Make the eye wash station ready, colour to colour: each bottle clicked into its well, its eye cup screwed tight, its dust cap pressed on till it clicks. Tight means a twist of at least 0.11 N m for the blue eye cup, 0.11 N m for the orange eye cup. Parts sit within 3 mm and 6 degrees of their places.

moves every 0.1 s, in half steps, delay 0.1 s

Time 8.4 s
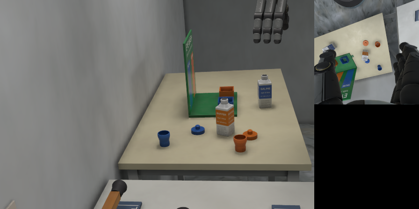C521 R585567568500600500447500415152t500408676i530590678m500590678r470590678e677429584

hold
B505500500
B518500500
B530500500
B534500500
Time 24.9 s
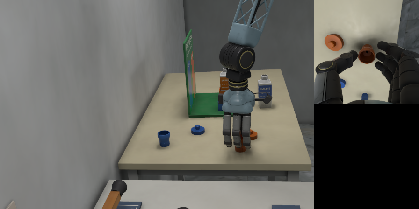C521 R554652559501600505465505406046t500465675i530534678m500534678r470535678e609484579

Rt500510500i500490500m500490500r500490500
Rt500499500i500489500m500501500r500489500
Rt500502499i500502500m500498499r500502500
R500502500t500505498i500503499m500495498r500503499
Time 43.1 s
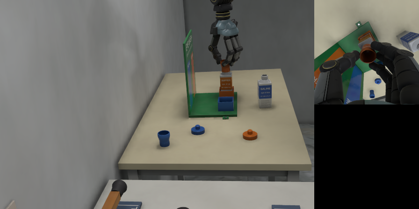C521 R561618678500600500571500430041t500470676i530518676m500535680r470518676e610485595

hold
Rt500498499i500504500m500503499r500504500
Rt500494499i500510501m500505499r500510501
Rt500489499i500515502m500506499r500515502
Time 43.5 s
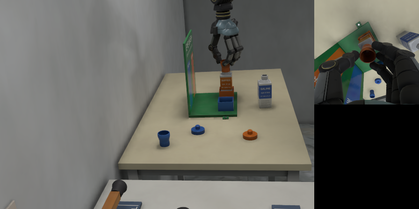C521 R561618678500600500571500429044t500469676i530521676m500536679r470521676e611485595

Rt500492500i500513502m500504499r500513502
Rt500496500i500509501m500500499r500509501
Rm500498499
R500496500m500497500
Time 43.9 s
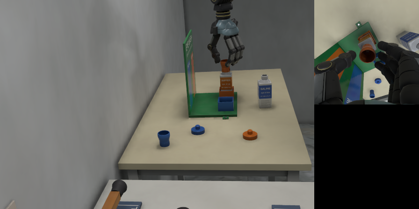C521 R561618678500600500571500429056t500461676i530535678m500540678r470535678e611485595

R500480500
R501460494500496500500
R504454465500484500500m500499500
R506462430500472500500t500501500i500499500m500498500r500498500
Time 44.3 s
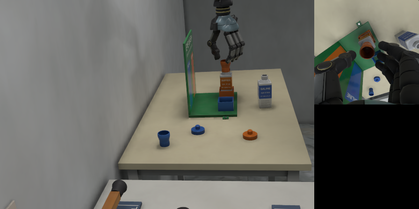C521 R561612677500600500573500431053t500461676i530537678m500538678r470536678e612482594

R506486404500464500500t500505500i500495500m500495500r500495500
R506508393500462498500t500508500i500492500m500491500r500491500
R506522393500462498500t500511500i500489500m500489500r500490500
R506526393500462500500t500501500i500499500m500499500r500499500
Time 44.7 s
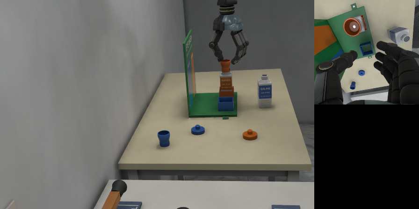C521 R562611656500600500588500453042t500466676i530531678m500531678r470530678e616472583

R506528393500464500500t500505499i500498499m500497499r500498499
R506530395500464500500t500501500i500499500m500498500r500499500
R506532395500462498500t500504500i500496500m500495500r500495500
R506530395500462498500t500504500m500495500
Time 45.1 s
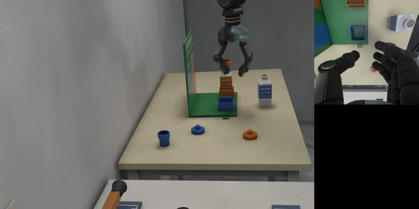C521 R564617633500600500598500480034t500470675i530528678m500527678r470527678e619467573

R506530395500462500500t500504500i500496500
R508532395498462500500t500504499i500498499
R508534395498464500500t500509498i500495499m500495499r500495499
R506536397500464500500t500501500i500499500m500500501r500499500
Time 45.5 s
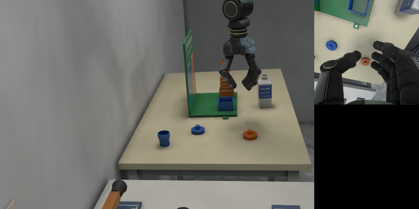C521 R565624610500600500600500508025t500474675i530524677m500523678r470524678e620465564

R507544399500462500500t500503499i500499500m500498499r500498499
R506552406500462500500t500497501i500501501m500502500r500502500
R506564418498464500500r500501501
R504570430498466500500
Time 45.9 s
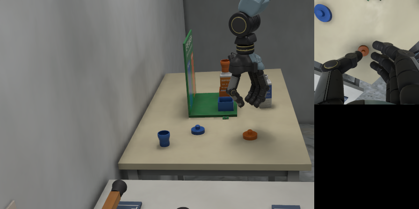C521 R566635589500600500593500536022t500477675i530523678m500522678r470522677e620467556

R501564457500472500500
R501550480500480500500t500499501
R503528493
hold
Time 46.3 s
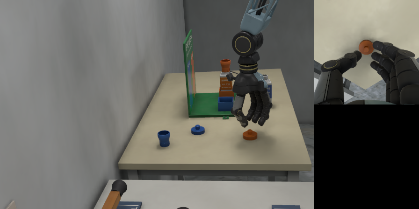C521 R566648580501600500585499553025t500475676i530523678m500523678r470523678e614475555

hold
hold
R500516500
R500530500
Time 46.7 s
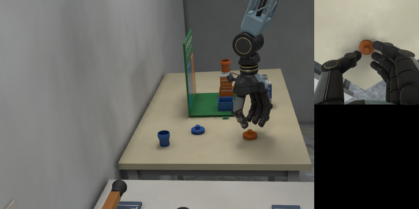C521 R566648580500600500585500553025t500475676i530523678m500523678r470523678e614476556

R500536500
R500530498
R502518500
hold
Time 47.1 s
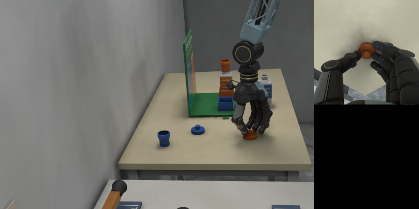C521 R567655580500600500585500553025t500475676i530523678m500523678r470523678e611481557

hold
Rt500502500i500499500m500499501r500498500
Rt500505500i500495500m500496501r500494500
Rt500505500m500496500
Rt500505500i500495500m500494500r500494500
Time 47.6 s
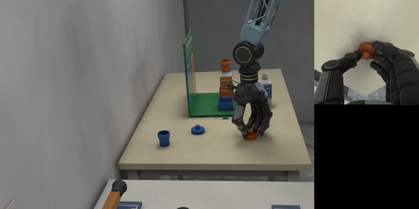C521 R567655580500600500585500553022t500476676i530522678m500522678r470521678e611481557

Rt500500499i500495500m500494500r500494500
Rt500499500i500495500m500499500r500494500
Ri500495500r500494500
Ri500495500r500494500
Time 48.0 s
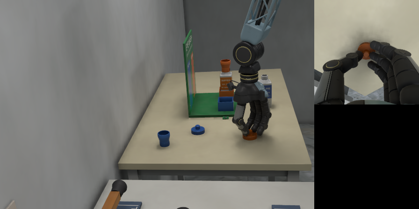C521 R567655580500600500585500553015t500478676i530516678m500517679r470513679e611481557

Ri500495500m500501500r500495500
Ri500495500
Rt500501500i500499500m500499500
Rt500504499i500500499m500497499r500498499
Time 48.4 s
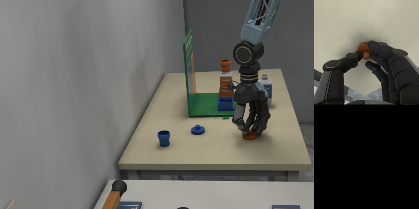C521 R567655580500600500585500553017t500478676i530510678m500518678r470508679e611481557

Rt500507498i500499499m500496499r500497498
Rt500508497i500497498m500495498r500496498
R500498500500498500500
R500480502500494500500t500507498m500494498r500497499
R499458506500488500500t500506498m500493498
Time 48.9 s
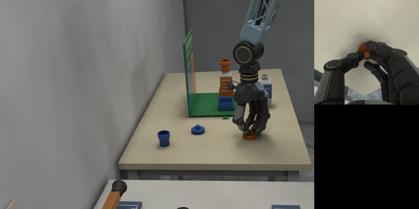C521 R567655580500600500584500554013t500481675i530507676m500518678r470503677e611481557

R500436522500478500500i500499500
R497426543500468500500
R497428563500464500500
R497434574500464500500m500492498
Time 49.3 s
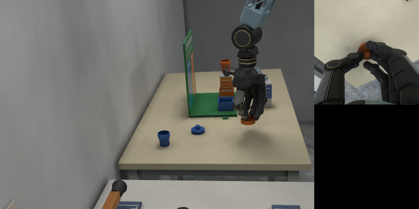C521 R566641587500600500573500568013t500482675i530506676m500518678r470502676e616472560

R496442580500464498500
R496448584500464498500
R495454588500464500500
R493458590500464500500
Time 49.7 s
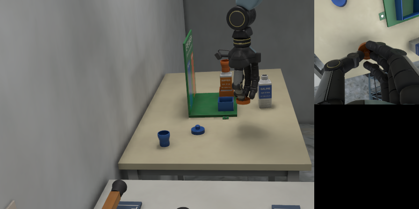C521 R565629604500600500552500586013t500482675i530506676m500518679r470502676e621463573

R495460590500462500500
R495460590500462500500
R496460592500464500500
R496460592500464500500
